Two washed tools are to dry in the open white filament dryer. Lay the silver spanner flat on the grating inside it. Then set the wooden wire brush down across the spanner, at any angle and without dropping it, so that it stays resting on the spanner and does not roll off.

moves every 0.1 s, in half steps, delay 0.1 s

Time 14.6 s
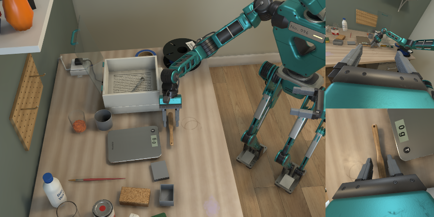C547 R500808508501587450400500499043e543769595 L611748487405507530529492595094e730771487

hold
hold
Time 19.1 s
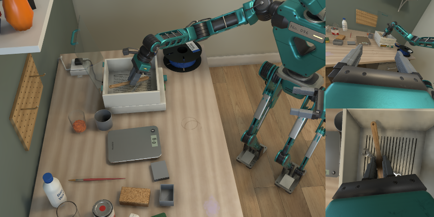C547 R455790558453587483467500594020e536760613 L611748487405507530529492595094e730771487

R501524502
R500510500
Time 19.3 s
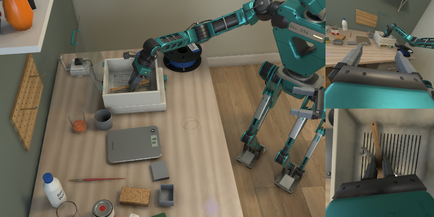C547 R455794559453586483467501594020e537762613 L611748487405507530529492595094e730771487

hold
R500500500502500499522
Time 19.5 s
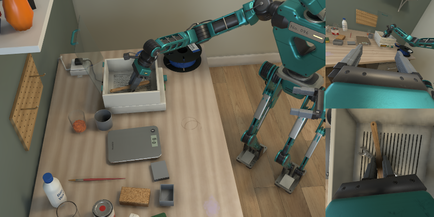C547 R455795559453586483467501594020e537763613 L611748487405507530529492595094e730771487

hold
R500500500500500500500
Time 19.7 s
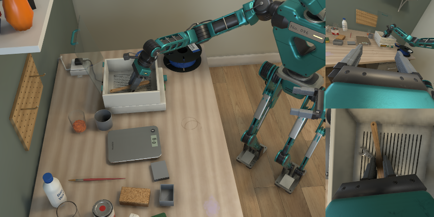C547 R455795559453587484467500594027e537763613 L611748487405507530529492595094e730771487

hold
hold
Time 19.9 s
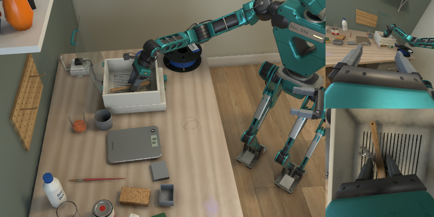C547 R455795559453587484467500594042e537763613 L611748487405507530529492595094e730771487

hold
hold
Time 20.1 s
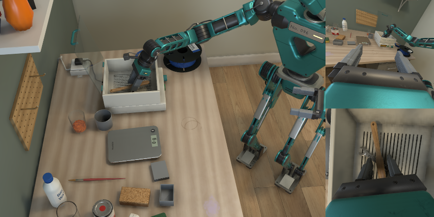C547 R455795559453587483467500594042e537763613 L611748487405507530529492595094e730771487

hold
hold
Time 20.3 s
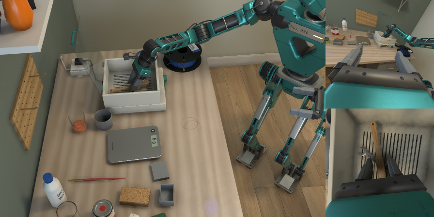C547 R455795559453587483467500594042e537763613 L611748487405507530529492595094e730771487

hold
hold
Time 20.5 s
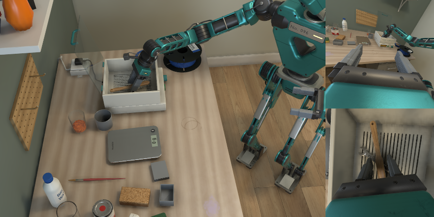C547 R455795559453587483467500594042e537763613 L611748487405507530529492595094e730771487

hold
R503488501499500503500
